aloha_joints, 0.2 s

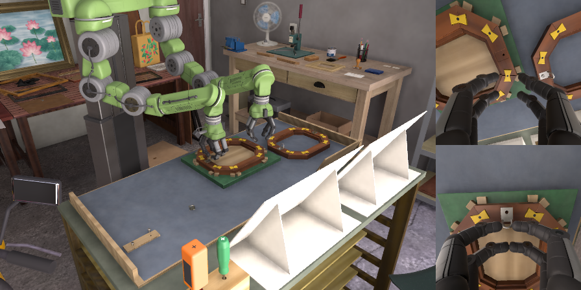R joints -16 -14 76 42 132 132 -12, 494 -76 945, 0 0 -100, -94 33 0, 14, tips 19 -16 131, 18 14 131, -18 8 128, -18 -7 128. L joints -10 27 29 56 121 147 -1, 608 102 985, 0 -1 -100, 67 75 0, 32, tips 19 24 146, 18 -24 147, -18 -24 147, -18 24 147. Torso joints 781. Base. Camera 1144 -1113 1633, -46 76 -46, 86 51 -2
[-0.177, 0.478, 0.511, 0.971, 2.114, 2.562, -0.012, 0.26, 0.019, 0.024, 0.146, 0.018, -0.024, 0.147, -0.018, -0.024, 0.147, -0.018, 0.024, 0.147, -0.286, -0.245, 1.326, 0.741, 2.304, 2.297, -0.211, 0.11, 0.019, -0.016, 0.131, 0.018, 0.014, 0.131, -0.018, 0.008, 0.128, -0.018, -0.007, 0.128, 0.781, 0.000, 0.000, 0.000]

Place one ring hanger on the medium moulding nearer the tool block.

[-0.177, 0.478, 0.511, 0.971, 2.114, 2.562, -0.012, 0.26, 0.019, 0.024, 0.147, 0.018, -0.024, 0.146, -0.018, -0.024, 0.147, -0.018, 0.025, 0.146, -0.286, -0.244, 1.321, 0.742, 2.307, 2.292, -0.208, 0.00, 0.019, -0.012, 0.128, 0.018, 0.007, 0.128, -0.018, 0.007, 0.128, -0.018, -0.006, 0.128, 0.781, 0.000, 0.000, 0.000]
